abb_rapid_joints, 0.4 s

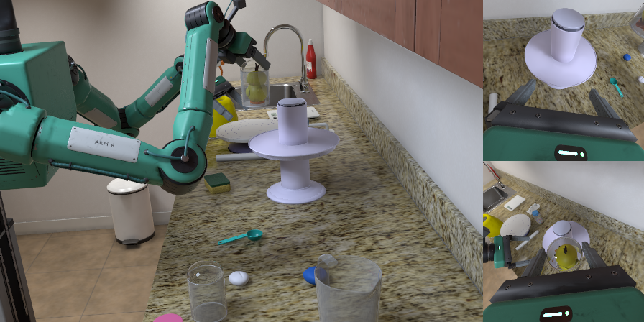R joints 68 -2 -40 98 -139 93 21, 634 126 428, 54 55 -64, 71 -71 -1, 74. L joints 20 48 -4 124 -121 79 5, 583 319 255, 66 -35 -67, -46 -89 0, 110. Torso joints 779. Base. Camera 571 -1334 687, 1 94 -34, 100 -4 -8
T_ROB_R: MoveAbsJ [67.8,-1.8,-40.4,98.0,-139.4,93.3,20.8], vmax, fine, tool0;
T_ROB_R: g_MoveTo 74.3;
T_ROB_L: MoveAbsJ [20.4,47.9,-3.6,123.9,-121.1,79.1,5.3], vmax, fine, tool0;
T_ROB_L: g_MoveTo 110.0;
Set_torso [778.8];
Set_base [0.0,0.0,0.0];

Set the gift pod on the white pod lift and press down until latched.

T_ROB_R: MoveAbsJ [68.0,-2.1,-40.7,97.7,-139.6,93.3,20.8], vmax, fine, tool0;
T_ROB_R: g_MoveTo 64.3;
T_ROB_L: MoveAbsJ [20.2,48.0,-3.3,123.7,-121.0,79.0,5.0], vmax, fine, tool0;
Set_base [0.0,0.4,0.1];
